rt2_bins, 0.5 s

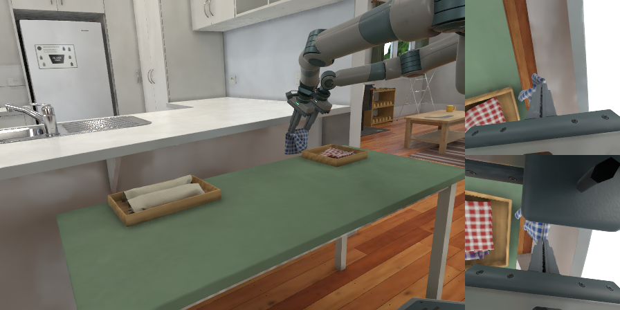R 868 -140 129, 47 3 -88, 88 0 47, 2. L 865 -32 130, 47 -3 -88, 88 1 47, 2. Base. Camera -260 1013 413, 82 -51 -25, -54 -84 -5

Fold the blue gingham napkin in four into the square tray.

0 121 131 116 128 130 128 249 121 130 115 128 130 128 252 128 128 128
